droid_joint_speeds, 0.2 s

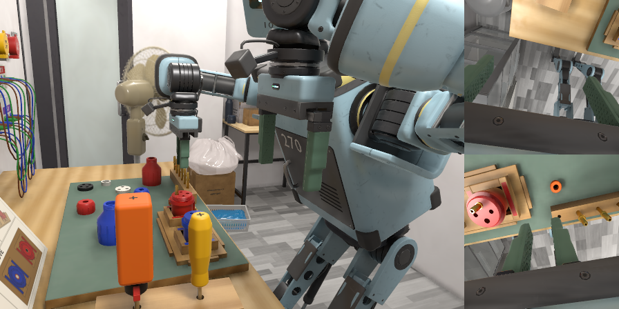R joints 123 32 -90 119 -82 91 -93, 400 -97 145, 0 0 -100, 0 -100 0, 24. L joints 135 71 -81 124 -67 109 -123, 360 332 256, -1 0 -100, 0 -100 0, 110. Torso joints 421. Base. Camera 593 705 383, -37 -90 -25, -93 37 5

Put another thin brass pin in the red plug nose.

[-0.11, 0.84, 0.00, 0.64, -0.10, 0.02, -0.20, 0.78, 0.00, 0.00, 0.00, 0.00, 0.00, 0.00, 0.00, 0.00, 0.000, 0.000, 0.000, 0.00]
